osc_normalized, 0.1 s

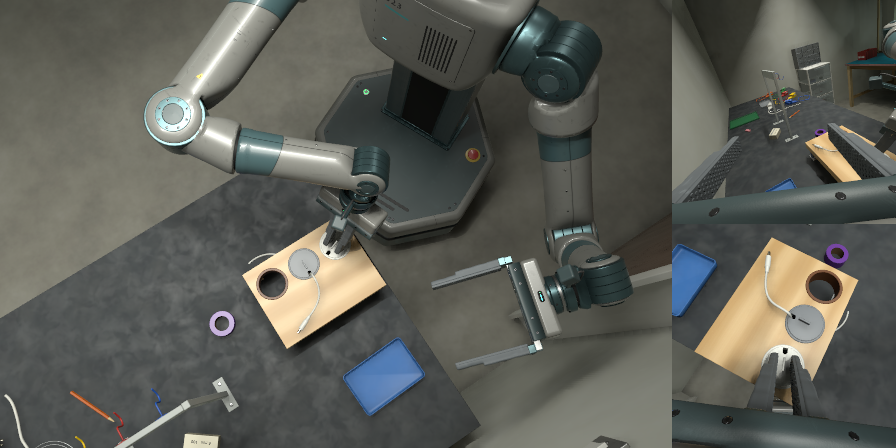R 493 53 95, 39 -3 -92, -8 -100 0, 18. L 537 317 310, 73 -65 -22, -68 -72 -11, 128. Base. Camera 693 194 1365, -18 -12 -98, -54 84 -1

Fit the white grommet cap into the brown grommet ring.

[0.000, 0.003, 0.002, 0.005, 0.004, 0.000, 1.00, 0.000, 0.000, 0.000, 0.000, 0.000, 0.000, -1.00, 0.000, 0.000, 0.000]
